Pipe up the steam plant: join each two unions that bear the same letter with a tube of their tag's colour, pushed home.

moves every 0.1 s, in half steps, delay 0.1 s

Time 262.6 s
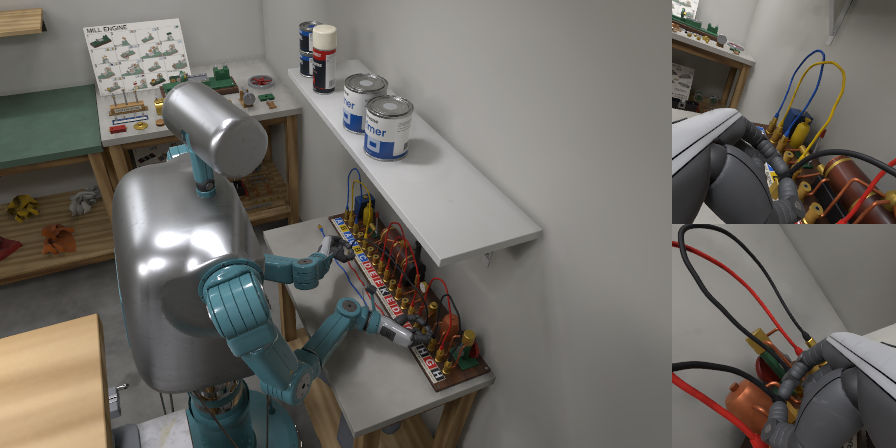C540 R569767463589520541541504409000t519536606i520555608m507545563e479745408 L519753521584542534538500407000t518464606i518444608m507455564e425748511

Rt500507496i500493496
Rt500508495i500492495
hold
hold
R500500500t501507496i501494496
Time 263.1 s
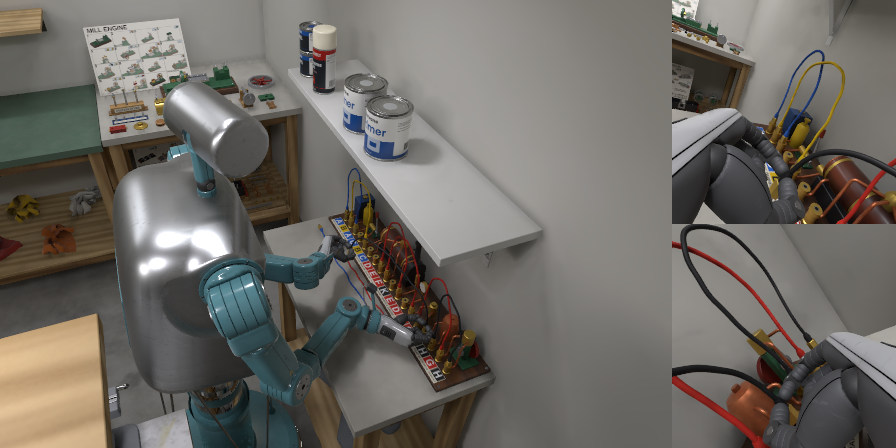C540 R569766463589520541541504409000t517535606i519555608m507545563e479745408 L520753521584542534538500407000t518464606i518444608m507455564e425748511

R500502500t501502499i501498499
Rt500499500i500501500
Ri500502500
R500502500t500498500i500503500
R497502497t500497500i500503500
R481498488t500497500i500504500 L501500499501498499500
R465490475t500499500e479508461 L506502494504498496500
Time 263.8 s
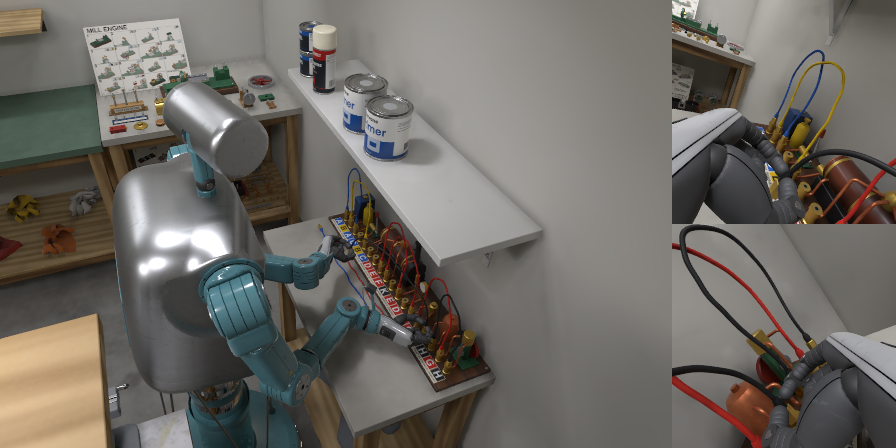C540 R568766462589520541541504409005t517532606i519558608m507545563e478746407 L520753521584542535538500408000t518464606i518444608m507455564e426747511

R449482455497492500500t500501500i499503500m500499504 L519506482505502491500
R443474435496484502500m500499506 L539512468505508489500
R454464429493474507500 L565518452504518487500
R471456434488464513500m500500506 L589526441501524487500t500496498e564486500
R489456448482460516500m500500505 L599532451498518487500t500495497i501505497e594474509
